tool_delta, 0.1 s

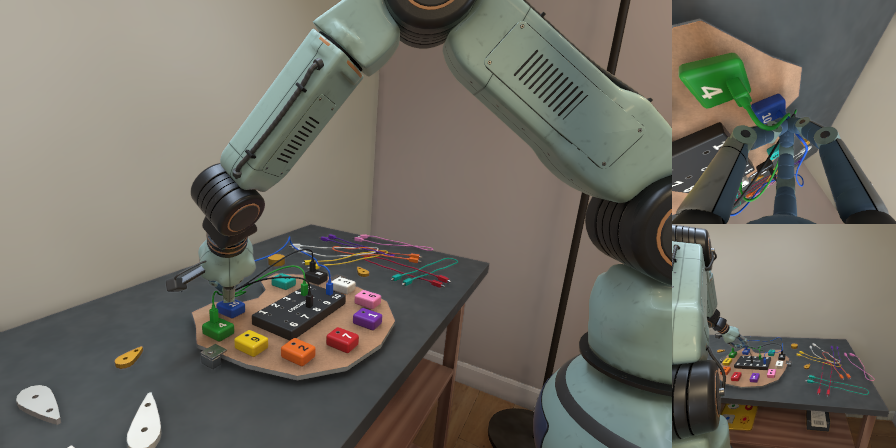R -191 312 653, -20 79 57, -26 -61 75, 0, tips 0 -3 146, 5 8 148, -7 8 148. Base. Camera 1143, 1 27 96, 100 -3 0

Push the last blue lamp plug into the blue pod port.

R499504500502500500500t500492500i502497497m499497497 B500500500
